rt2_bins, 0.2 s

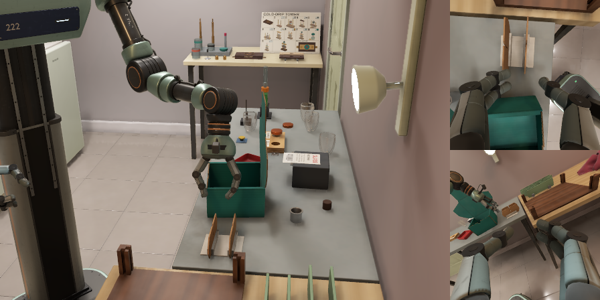R 371 -221 976, 81 53 -25, 44 -83 -35, 37, tips 0 -28 145, 12 27 146, -12 27 146. L 610 192 912, 24 -28 -93, -76 -65 0, 45, tips 0 32 145, 12 -31 147, -12 -31 147. Base. Camera 1463 -556 1521, -68 62 -40, 68 74 -1

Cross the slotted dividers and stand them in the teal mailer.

0 128 128 128 128 128 128 179 128 128 128 128 128 128 128 128 128 129 126 122 128 128 128 177 128 123 128 128 132 128 128 132 128 128 128 128
